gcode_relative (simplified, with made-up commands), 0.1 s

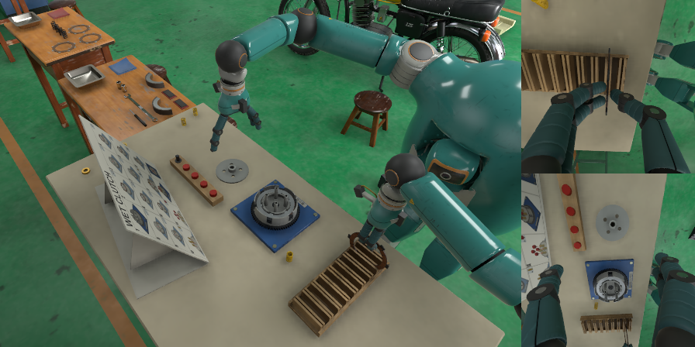R 524 -378 203, -1 -1 -100, -98 -19 1, 126, tips 0 -75 146, 12 74 147, -12 74 147. L 378 40 121, 1 -2 -100, -98 -19 0, 5, tips 0 11 146, 12 -11 147, -12 -11 146. Base. Camera 863 310 848, -36 -59 -72, -86 51 1

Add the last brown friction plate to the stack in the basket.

T2 G91 G1 X0.0 Y0.0 Z0.0 A0.0 B0.0 C0.0 S0.0
T2 M100 (thumb) 0.0 -1.9 0.0
T2 M100 (index) 0.0 1.9 0.0
T2 M100 (middle) 0.0 1.9 0.0
